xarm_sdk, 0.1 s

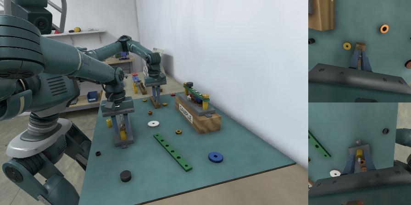R 354 -70 59, 0 0 -100, -93 -38 0, 28. L 434 268 60, 0 0 -100, -93 -38 0, 9. Base. Camera 595 -593 384, -19 91 -37, 98 17 -8
right.set_servo_cartesian([354.3, -70.2, 59.4, -179.9, 0.0, -67.9])
right.set_gripper_position(214)
left.set_servo_cartesian([434.4, 267.7, 60.1, 179.9, 0.2, -67.8])
left.set_gripper_position(68)
base.move(0.0, 0.0, 0.0)

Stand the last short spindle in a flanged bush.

right.set_servo_cartesian([355.7, -70.1, 79.4, -179.9, 0.0, -67.9])
left.set_servo_cartesian([434.5, 266.3, 77.1, 180.0, 0.2, -67.8])
left.set_gripper_position(0)
base.move(0.1, 0.1, 0.0)
